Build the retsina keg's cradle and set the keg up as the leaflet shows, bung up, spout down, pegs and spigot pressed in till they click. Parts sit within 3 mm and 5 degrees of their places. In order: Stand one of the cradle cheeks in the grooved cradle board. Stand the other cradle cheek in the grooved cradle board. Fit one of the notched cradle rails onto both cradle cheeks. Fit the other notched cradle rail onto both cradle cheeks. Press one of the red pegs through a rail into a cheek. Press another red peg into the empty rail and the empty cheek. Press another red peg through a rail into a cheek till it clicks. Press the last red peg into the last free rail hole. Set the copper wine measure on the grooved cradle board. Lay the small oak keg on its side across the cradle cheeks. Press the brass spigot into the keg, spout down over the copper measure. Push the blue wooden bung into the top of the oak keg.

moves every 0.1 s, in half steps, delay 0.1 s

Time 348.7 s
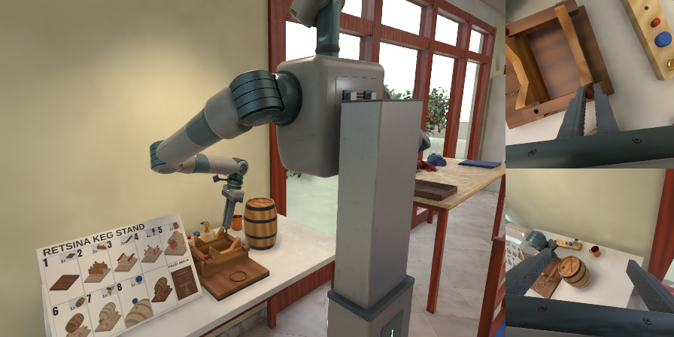C512 R579514594420559513543540581128e674541555 L468628536478597488454500589015e427540483

hold
L501498498501500498500
L500500500
L500504500
L500508500
L501512498
L500514497
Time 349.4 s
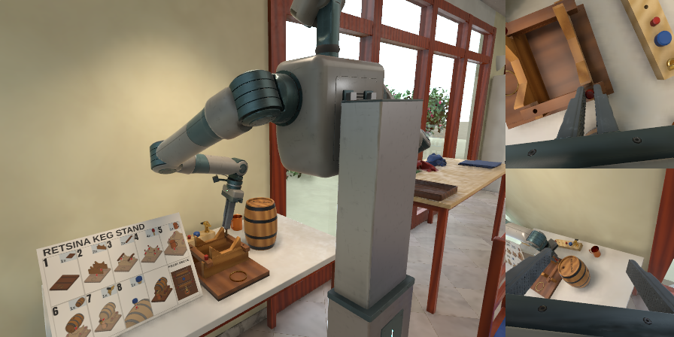C512 R579514594420559513543540581128e674541555 L468628536478597489454500589015e428540483

L500514497
L500514497
L500514497
L500514497
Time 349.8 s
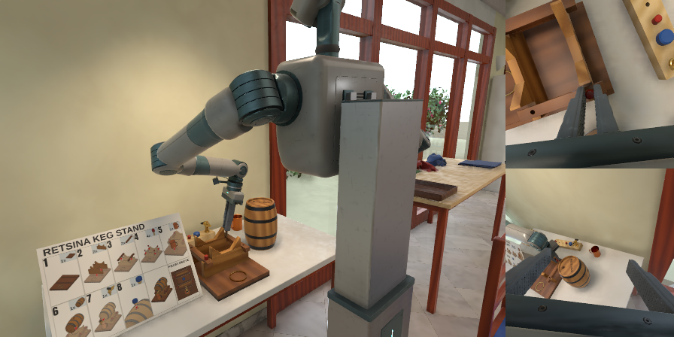C512 R579514594420559513543540581128e674541555 L468630536479597489454500589015e428541483

L500516497
L500518497
L500516497
L500516497
